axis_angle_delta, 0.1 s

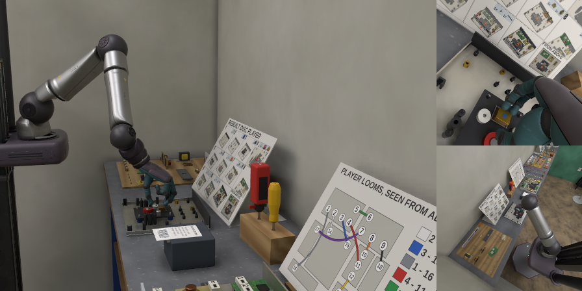R 434 -347 876, -5 0 -100, 100 -6 -5, 29, tips 15 24 124, 24 68 125, 6 69 125, -10 40 65, -22 39 60. Base. Camera 225 -1802 1368, 26 94 -21, 96 -26 1

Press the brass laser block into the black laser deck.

position: -1.1 0.0 -0.4; rotation: 0.07 1.00 -0.05 3.5; gripper: 2.8; thumb: -0.1 0.0 0.0; index: 0.0 0.0 0.0; middle: 0.0 0.0 0.0; ring: 0.0 0.0 0.1; little: 0.1 0.0 0.0
base: 0.0 0.0 0.0
